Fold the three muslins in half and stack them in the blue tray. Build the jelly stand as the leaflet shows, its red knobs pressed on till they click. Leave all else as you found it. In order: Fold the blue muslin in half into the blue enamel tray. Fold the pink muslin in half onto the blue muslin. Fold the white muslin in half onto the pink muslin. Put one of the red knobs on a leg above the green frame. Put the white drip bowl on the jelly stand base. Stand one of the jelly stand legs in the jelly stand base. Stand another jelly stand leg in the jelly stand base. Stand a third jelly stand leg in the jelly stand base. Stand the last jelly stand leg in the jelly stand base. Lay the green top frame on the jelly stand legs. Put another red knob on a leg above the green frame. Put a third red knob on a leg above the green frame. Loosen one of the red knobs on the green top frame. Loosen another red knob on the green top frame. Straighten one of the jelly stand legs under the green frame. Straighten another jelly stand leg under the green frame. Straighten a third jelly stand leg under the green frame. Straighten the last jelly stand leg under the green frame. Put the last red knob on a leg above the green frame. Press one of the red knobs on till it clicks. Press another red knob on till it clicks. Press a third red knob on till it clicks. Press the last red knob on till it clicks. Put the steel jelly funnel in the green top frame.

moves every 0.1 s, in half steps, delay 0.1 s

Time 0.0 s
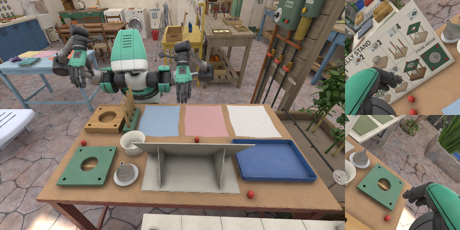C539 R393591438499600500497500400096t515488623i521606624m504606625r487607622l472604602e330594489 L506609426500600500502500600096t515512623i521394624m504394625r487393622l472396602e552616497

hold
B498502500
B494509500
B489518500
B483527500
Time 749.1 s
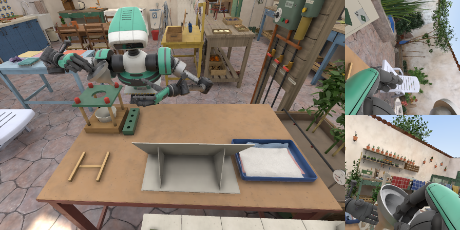C539 R406574428577564493550434443000t515542623i524554625m507552625r490543556l478542551e310599501 L462593414405471514522473594096t515510624i521396625m503396625r488395621l472397603e551637497

R482498513494490507500 L519500499485502478500
R482498513496490506500 L518500497487502477500
R483500511497492508500 L516498498487502477500
R483500511495492508500 L516500498487500477500
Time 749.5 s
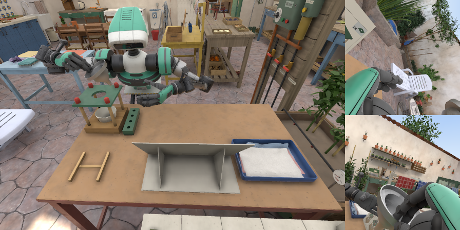C539 R403574430574567495555435448000t515542623i524554625m507552625r490543556l478542551e310600502 L465593413402486516519478596096t515510624i521396625m503396625r488395621l472397603e552635497

R483498513494492507500 L515500501485500478500
R484498515494492507500 L515500499485502478500
R484500515496492506500 L515498499485502478500
R483500513497490508500 L513498499487502477500
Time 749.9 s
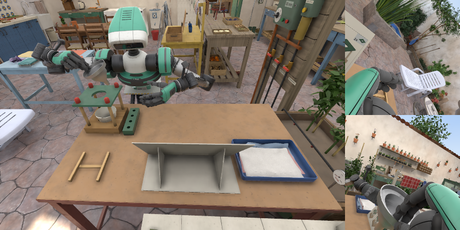C539 R399574433570571496562436454000t515542623i524554625m507552625r490543556l478542551e310600503 L469594413402505518517486598096t515510624i521396625m503396625r488395621l472397603e553631495

R485500512495490508500t505539475i494476487 L513498499487500477500
R486498514494492507500 L512498498485500478500
R486500514494492507500 L511500500485500478500
R486500514496492506500 L509500501487502477500
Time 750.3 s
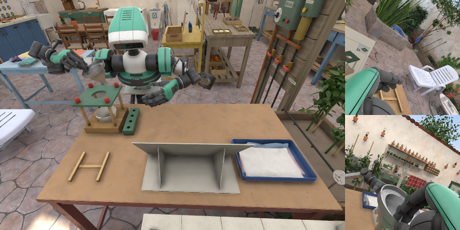C539 R396574435566575498568438461000t515542623i523554625m507552625r490543556l478542551e310600504 L471595412404522516515494599096t515510624i521396625m503396625r488395621l472397603e554628494

R488500513496490506500 L509498501487502477500
R487500511496490506500 L508500499487502477500
R487500511495492508500 L508500499485500478500e503482497
R488500513495492508500 L508500499485500478500e504482499
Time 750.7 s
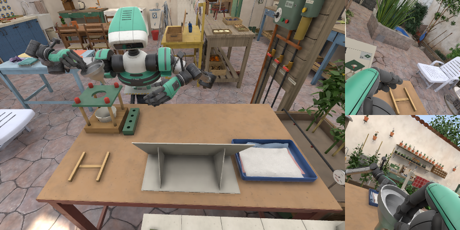C539 R393575438563578499573441467000t515542623i523554625m507552625r490543556l478542551e310599503 L473596412409538514516500599096t515510624i521396625m503396625r488395621l472397603e554625493

R486500514494492507500 L509500501485502478500
R487502511496492506500 L509500501487502477500
R487502509496494506500 L506502500487500477500
R487502509498494505500 L506502500487500477500
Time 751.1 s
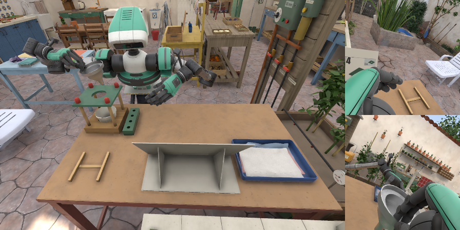C539 R390576440559581500578443473000t515542623i523554625m507552625r490543556l478542551e310599504 L475597412416554510517508598096t515510624i521396625m503396625r488395621l472397603e554623492

R487504511497494503500 L507502502485502478500
R487504511497494503500 L507500502485502478500
R489506511496494506500 L505502502487502477500
R489506511496494506500 L504502500487500477500
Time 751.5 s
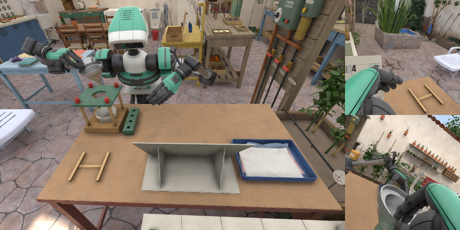C539 R387577442556583500581445477000t515542623i523554625m507552625r490543556l478542551e309599505 L477598412426567505520515597096t515510624i521396625m503396625r488395621l472397603e554621491

R489508511496494506500 L504502500485500478500
R487508511497494503500t504539476m497478484 L505502502485502478500
R489508511497494503500 L505504502487502477500
R489508511498494505500 L504504500487502477500
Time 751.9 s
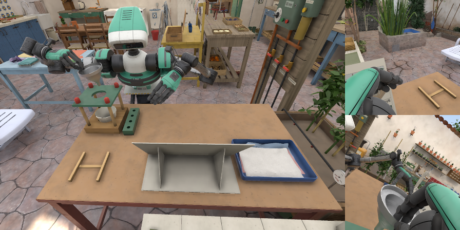C539 R385578444554584500583447481000t515542623i523554625m507552625r490543556l478542551e309600506 L478599412436577499523520595096t515510624i521396625m503396625r488395621l472397603e554619491

R489510511496492506500 L503504501487500477500
R489510511496494506500 L503504501485500478500
R489512511498494505500 L503502503485502478500
R491512510497494503500 L503504503487502477500
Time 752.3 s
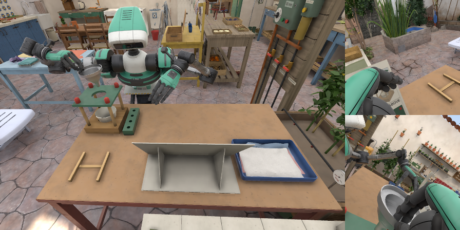C539 R383581446550587500586451487000t515542623i523554625m507552625r490543556l478542551e309600507 L479600411450586490527526592096t515510624i521396625m503396625r488395621l472397603e554617490

R491512510497494503500 L503504501487502477500
R491512510496494506500 L503504501485500478500
R491512510496494506500 L503504501485502478500
R491512510496494506500 L501506502487502477500
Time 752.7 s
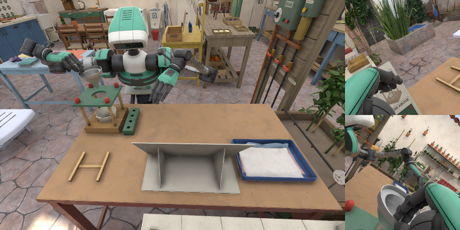C539 R381584448547588500588453491000t515542623i523554625m507552625r490543556l478542551e308600508 L480601411462591483532530590096t515510624i521396625m503396625r488395621l472397603e554617490

R491512510497494503500 L501506502488502479500
R490514508497494503500 L499506503486500480500
R493514509497494503500 L501506502488500479500
R495510508498496505500 L499504503488500481500
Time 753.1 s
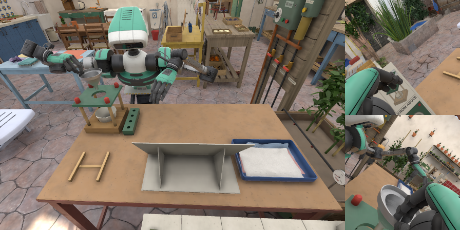C539 R379587450544590500590456496000t515542623i523554625m507552625r490543556l478542551e308601510 L481603411478594473538534586096t515510624i521396625m503396625r488395621l472397603e554616490

R496508506497496503500 L501504502492502486500
R497504503 L500502500495502491500
R499502503
hold
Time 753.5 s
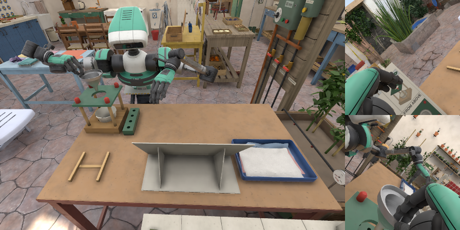C539 R378588451543590499590457499000t515542623i523554625m507552625r490543556l478542551e308601511 L481603411484594469541534584096t515510624i521396625m503396625r488395621l472397603e554615489

hold
Rt504538477m497477484
hold
R498502501
R500508500
R500514500
R501522502
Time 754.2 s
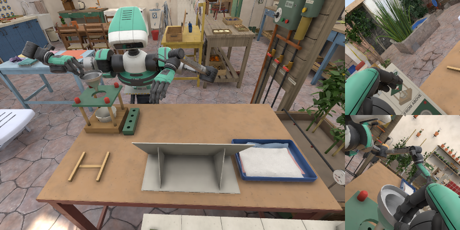C539 R378590450543590499590457499000t515542623i523554625m506552625r490543556l478542551e307601512 L481603411484594469541535584096t515510624i521396625m503396625r488395621l472397603e554615489

R501528502 L501500502
R501534502
R500536500
R500538500498500501500
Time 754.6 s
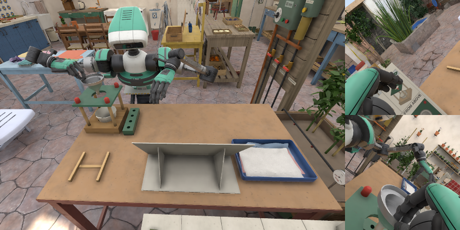C539 R378596451543590499590457499000t515542623i523553625m506552625r490543556l478542551e307602514 L481603411484594469541535584096t515510624i521396625m503396625r488395621l472397603e554615490

R500536500
R501532502
R501526502
R501518502
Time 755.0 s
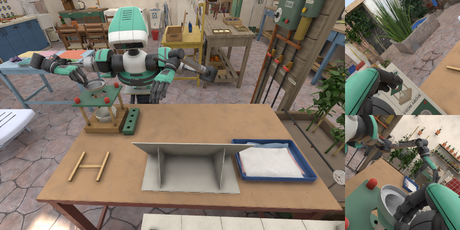C539 R379604450542591498591458499000t515542623i523553625m506552625r490543556l478542551e306604518 L481603411484594469541535584096t515510624i521396625m503396625r488395621l472397603e554615490

R500510500
R500504500
hold
hold
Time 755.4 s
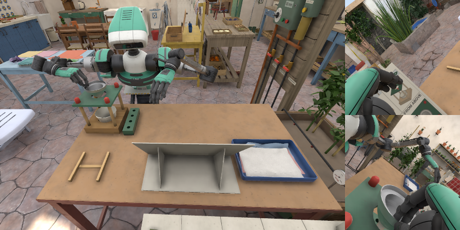C539 R379605450542591498591458499000t515542623i523553625m506552625r490543556l478542551e306604519 L481603411484594469541535584096t515510624i521396625m503396625r488395621l472397603e554615490

hold
R502500499
R504504499
R504510500
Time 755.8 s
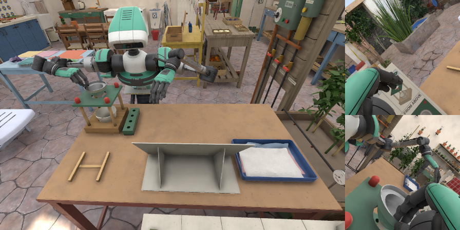C539 R379605450542591498591458499000t515542623i523553625m506552625r490543556l478542551e306604519 L481603411484594469541535584096t515510624i521396625m503396625r488395621l472397603e554615490

R503512501499500498500
R500514500
R498514501m497477483
R499514503
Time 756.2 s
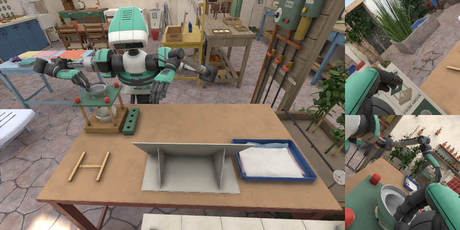C539 R379609450543590498590457499000t515542623i523553625m506552625r490543556l478542551e306604520 L481603411484594469541535584096t515510624i521396625m503396625r488395621l472397603e554615490

R501512502
R500512500
R500510500
R500506500
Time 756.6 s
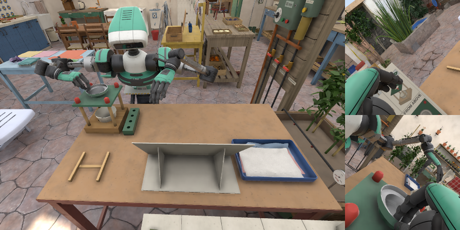C539 R379611450543590498590457499000t515542623i523553625m506552625r490543556l478542551e306604521 L481603411484594469541535584096t515510624i521396625m503396625r488395621l472397603e554615490

hold
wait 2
R500502500
R498506501t504537478
R499508503
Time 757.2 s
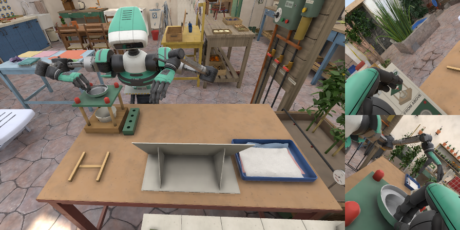C539 R379612450543590498590457499000t515542623i523553625m506552625r490543556l478542551e306604521 L481603411484594469541535584096t515510624i521396625m503396625r488395621l472397603e554615490

R501510502
R501510502
R500508500
R500506500
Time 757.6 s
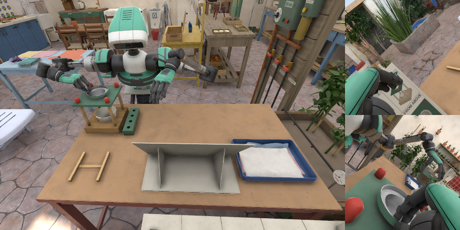C539 R379614450543590498590457499000t515542623i523553625m506552625r490543556l478542551e306604522 L481603411484594469541535584096t515510624i521396625m503396625r488395621l472397603e554615490

R500506500
hold
hold
hold
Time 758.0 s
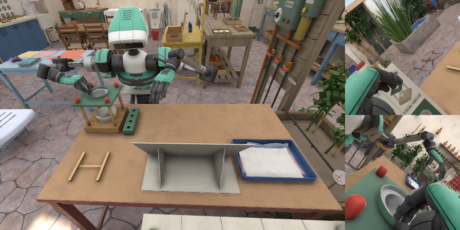C539 R379615450543590498590457499000t515542623i523553625m506552625r490543556l478542551e306604522 L481603411484594469541535584096t515510624i521396625m503396625r488395621l472397603e554615490

Rt501520491i498487494m499487492
R500500500t499500500i500499500m500499500
Rt500499500i499501500m501501500
Rt501499500i499502500m503502500
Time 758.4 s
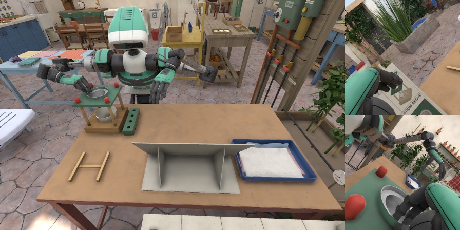C539 R379615450543590498590457499000t514540624i524555626m505553626r490543556l478542551e306604522 L481603411484594469541535584096t515510624i521396625m503396625r488395621l472397603e554615490

Ri499502499m501501499
Rt501498499i500502499m501502499
Rt501490501i500509500m501510500r500498504l501498503
Rt501486501i500510501m500513500l500499503
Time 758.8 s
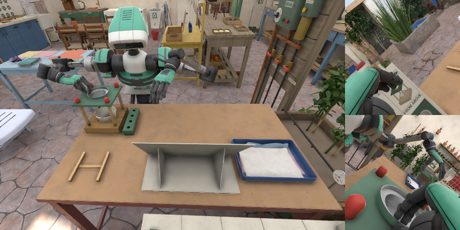C539 R379615450543590498590457499005t515538623i523559625m507558625r490543556l478542551e306604522 L481603411484594469541535584096t515510624i521396625m503396625r488395621l472397603e554615490

Rt501485501i500506500m500508500r500498507l500499503
Rt500485502i500501500l501497503
Rt499486502m500499500l501498504
R498504501r500500502
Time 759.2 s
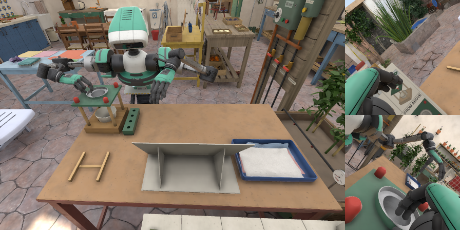C539 R379615450543590498590457499019t516532622i523565625m507566625r490541563l479539555e306604522 L482603411484594469541535584096t515510624i521396625m503396625r488395621l472397603e554615490

Rt499486503r500500502
Rr500500502l500500502
R497504499t498486503
R497504499t498485503
R497502499
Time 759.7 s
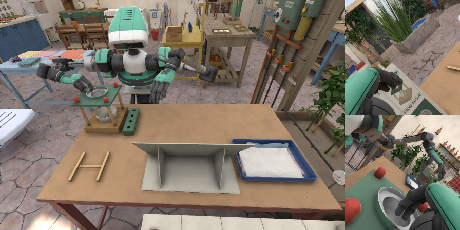C539 R379614450543590498590457499020t516530623i523565625m506565625r490541565l478539559e306604522 L482603411484594469541535584096t515510624i521396625m503396625r488395621l472397603e554615490

R498500501
R498500501t499486502
R497496499
R497490499t499489501
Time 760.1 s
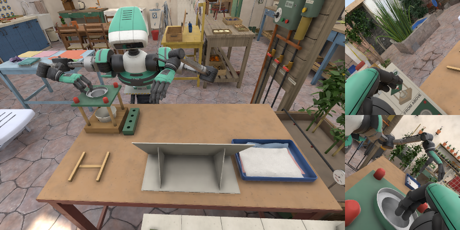C539 R379613450543590498590457499025t515525625i523565625m506565625r490541566l478539559e306604522 L482603411484594469541535584096t515510624i521396625m503396625r488395621l472397603e554615490

R500484500t499492501
R500480500t500497500
R500476500t501508499
R500476500t501511498
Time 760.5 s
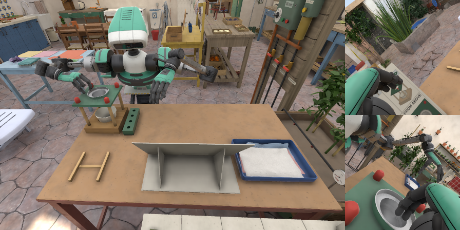C539 R379610450543590498590457499033t514517626i523565625m506565625r490541566l478539559e306604520 L481603411484594469541534584096t515510624i521396625m503396625r488395621l472397603e554615490

R500478500t501510499
R500486500
R500492500
hold
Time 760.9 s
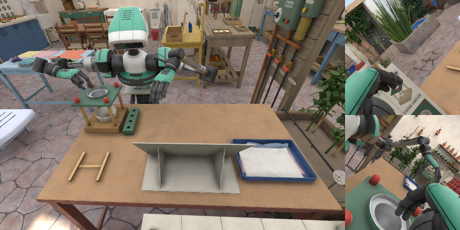C539 R379607450543590498590457499022t515528625i523565625m506565625r490541566l478539559e306604519 L481603411484594469541535584096t515510624i521396625m503396625r488395621l472397603e554615490

hold
hold
hold
R500492500t500494500i501506500m500506500 L505500502t500502499i500498499m501498500r500498500l500499499
R500480500t500489500i501512500m500511500 L511502506
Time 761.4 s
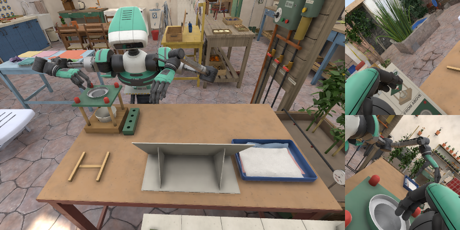C539 R379606450543590498590457499024t515527625i523566625m507567625r490541566l478539559e306604519 L482603411484594469541535584096t515510624i521396625m504395625r488395621l472397603e554615490

R497466499t500484500i500516500m500516500 L520506512m500498500
R496458500t500483500i500517500m500517500 L527508515501500497500t500501500
R490452497t500482500i500517500m500517500 L535510519
R488452496t500482500i500517500m500517500 L538510520502500499500
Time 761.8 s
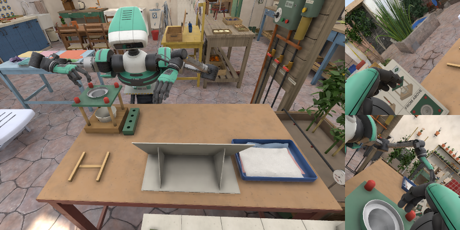C539 R378599450543590498590457499060t515510625i524585625m507585625r490541566l478539559e307603517 L486605413485594470541534584096t515512623i521394624m504394625r488393621l473399604e557614494

R483460496t500483498i500517499m500517500 L538510520
R481468495t500487498i500512499m500513500 L536510521504500499500
R473474491501502502500 L536510521
R463478488 L535508519
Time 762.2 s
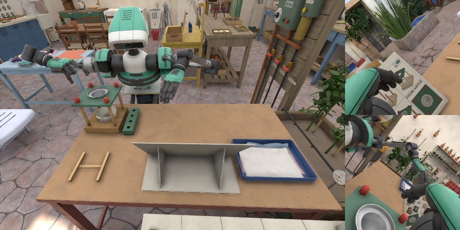C539 R374591449543590498590457499096t515488623i524605624m507605625r490541566l478539559e307602513 L494607418486595471542532585096t515512623i521394624m504394625r488393621l473399604e562609509

R454482486 L535510519502500499500
R449482483502502499500 L535510519
R446484482 L535508519502498499500
R443488481501502502500 L535508519
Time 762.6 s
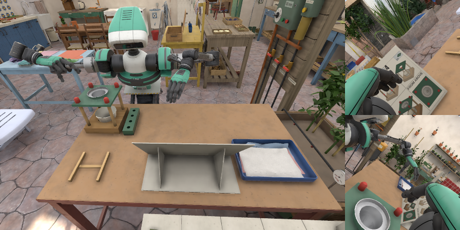C539 R364587445543590498590457497096t515488623i524605624m507606625r490541566l478539559e308602510 L502609421486595472541531586096t515512623i521394624m504394625r488393621l473399604e563599522

R443492481501502502500 L535510519502500499500
R445494480 L535510519504500499500
R450498481500502500500 L535510519
R452502482500504500500 L535510519
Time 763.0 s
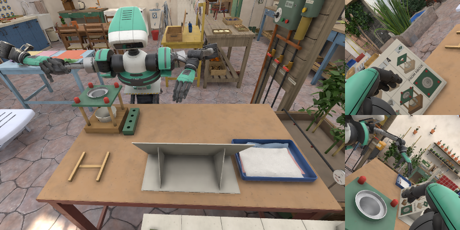C539 R353586441543590498590457496096t515488623i524605624m507606625r490541566l478539559e309602507 L508612425487596474541529586096t515512623i521394624m504394625r488393621l473399604e561592532

R454508481501504502500e500494494 L538510520502500499500
R454510481501504502500 L538510520
R456516480 L538510520504500499500
R458522480500504500500 L536510521
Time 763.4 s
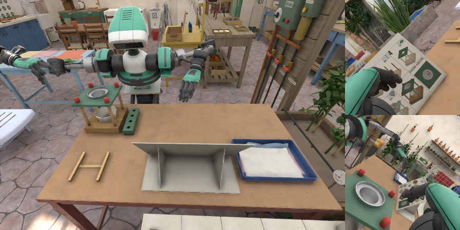C539 R343588437542591497590458493096t515488623i524605624m507606625r490541566l478539559e309601505 L516614429488596475542528586096t515512623i521394624m504394625r488393621l473399604e559589540

R461524481500504500500 L532510518
R466520483 L530508516502500499500
R473516487500502500500 L522506513
R483512489 L516504509502500499500
